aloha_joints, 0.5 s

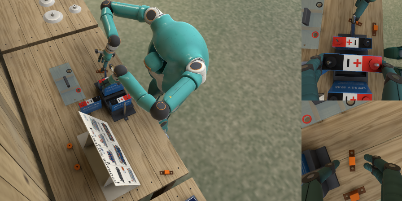R joints 59 66 -56 135 -123 95 7, 389 -229 68, 34 -12 -93, -33 -94 0, 58, tips 0 -38 146, 12 37 147, -12 37 146. L joints 91 46 -72 110 -86 66 -98, 401 -24 143, 1 -39 -92, -100 0 0, 125, tips 0 74 145, 12 -68 146, -12 -68 146. Torso joints 481. Base. Camera 795 846 1493, -34 -42 -84, -87 48 11
[1.593, 0.807, -1.253, 1.914, -1.494, 1.158, -1.711, 0.99, 0.000, 0.074, 0.145, 0.012, -0.068, 0.146, -0.012, -0.068, 0.146, 1.033, 1.157, -0.970, 2.359, -2.149, 1.659, 0.125, 0.46, 0.000, -0.038, 0.146, 0.012, 0.037, 0.147, -0.012, 0.037, 0.146, 0.481, 0.000, 0.000, 0.000]

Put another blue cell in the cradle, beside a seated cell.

[1.577, 0.805, -1.258, 1.915, -1.510, 1.151, -1.711, 0.88, 0.000, 0.042, 0.152, 0.012, -0.041, 0.149, -0.012, -0.038, 0.149, 1.029, 1.154, -0.973, 2.356, -2.151, 1.657, 0.124, 0.47, 0.000, -0.039, 0.145, 0.012, 0.037, 0.146, -0.012, 0.037, 0.146, 0.482, 0.000, 0.000, 0.000]
